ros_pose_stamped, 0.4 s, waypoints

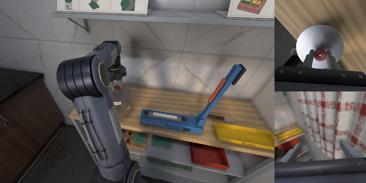R 234 -432 1105, 96 9 -28, 9 -100 -1, 110. L 271 567 1035, 0 0 -100, 100 -3 0, 34. Base. Head 52 40. Camera 24 68 1467, 47 60 -64, 79 -62 0
right_pose: {position: {x: 0.2337, y: -0.4320, z: 1.1048}, orientation: {x: -0.800, y: -0.031, z: -0.599, w: 0.030}}
right_gripper: {position: 0.1100}
left_pose: {position: {x: 0.2707, y: 0.5672, z: 1.0354}, orientation: {x: 0.718, y: 0.696, z: 0.001, w: 0.001}}
left_gripper: {position: 0.0340}
base: {forward: 0.0000, left: 0.0000, turn_left: 0.000}
head: {pan: 0.904, tilt: 0.698}

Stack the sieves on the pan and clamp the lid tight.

right_pose: {position: {x: 0.2334, y: -0.4322, z: 1.1048}, orientation: {x: -0.799, y: -0.031, z: -0.599, w: 0.030}}
left_pose: {position: {x: 0.2702, y: 0.5667, z: 1.0348}, orientation: {x: 0.874, y: 0.486, z: 0.000, w: 0.001}}
left_gripper: {position: 0.0002}
base: {forward: 0.0000, left: -0.0001, turn_left: 0.000}
head: {pan: 0.902, tilt: 0.698}
